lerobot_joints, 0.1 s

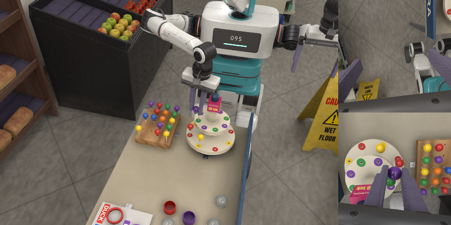R joints 118 18 -106 77 -63 94 66, 497 -100 214, -3 -6 -100, -20 -98 6, 25. L joints 146 58 -105 103 -52 115 -130, 340 300 353, 0 0 -100, 0 -100 0, 128. Torso joints 314. Base. Camera 1386 25 1027, -71 -19 -68, -25 97 0
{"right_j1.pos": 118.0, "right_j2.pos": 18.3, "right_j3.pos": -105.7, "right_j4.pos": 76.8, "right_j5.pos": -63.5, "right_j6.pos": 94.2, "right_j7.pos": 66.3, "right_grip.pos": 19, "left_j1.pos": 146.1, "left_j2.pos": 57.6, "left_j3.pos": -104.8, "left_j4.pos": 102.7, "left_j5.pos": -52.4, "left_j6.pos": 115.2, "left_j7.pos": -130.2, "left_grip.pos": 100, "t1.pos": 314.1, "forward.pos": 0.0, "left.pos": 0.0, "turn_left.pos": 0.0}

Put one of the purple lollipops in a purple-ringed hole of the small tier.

{"right_j1.pos": 118.3, "right_j2.pos": 12.4, "right_j3.pos": -105.9, "right_j4.pos": 72.9, "right_j5.pos": -61.5, "right_j6.pos": 94.2, "right_j7.pos": 78.5, "right_grip.pos": 16, "left_j1.pos": 146.1, "left_j2.pos": 57.6, "left_j3.pos": -104.8, "left_j4.pos": 102.7, "left_j5.pos": -52.4, "left_j6.pos": 115.2, "left_j7.pos": -130.2, "left_grip.pos": 100, "t1.pos": 314.2, "forward.pos": 0.0, "left.pos": 0.1, "turn_left.pos": 0.0}
